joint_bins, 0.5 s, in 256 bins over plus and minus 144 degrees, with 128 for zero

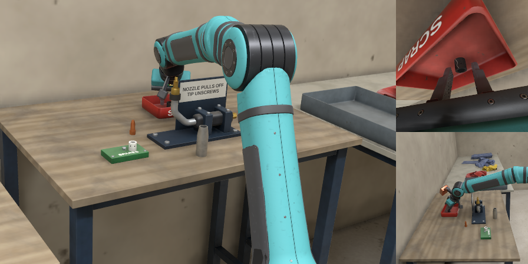R joints 18 24 83 -16 41 27, 946 -329 867, 46 -34 -82, 59 81 0, 35. Camera -413 630 1392, 73 -58 -35, -60 -80 7

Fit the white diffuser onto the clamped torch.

126 124 127 129 132 125 89
